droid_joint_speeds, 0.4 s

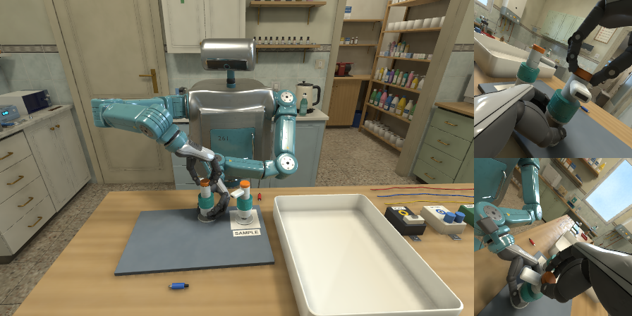R joints 112 43 -93 90 126 -66 -48, 518 -128 148, 0 4 -100, 0 100 4, 20, tips 16 30 124, 25 65 125, 6 65 125. L joints 56 -4 -84 95 -28 -93 157, 522 -131 38, 71 -61 -36, -65 -76 1, 24, tips 16 -26 124, 22 -67 125, 4 -63 125. Torso joints 231. Camera 1135 -111 518, -89 12 -44, 13 99 0

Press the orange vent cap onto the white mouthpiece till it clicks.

[-0.01, 0.00, 0.00, 0.00, -0.01, 0.01, 0.00, 0.95, -0.001, 0.002, -0.004, 0.000, 0.000, 0.000, 0.000, 0.003, 0.001, 0.00, 0.00, 0.00, 0.00, 0.00, 0.00, 0.00, 0.90, 0.000, 0.000, 0.000, 0.000, 0.000, 0.000, 0.000, 0.000, 0.000, -0.001]
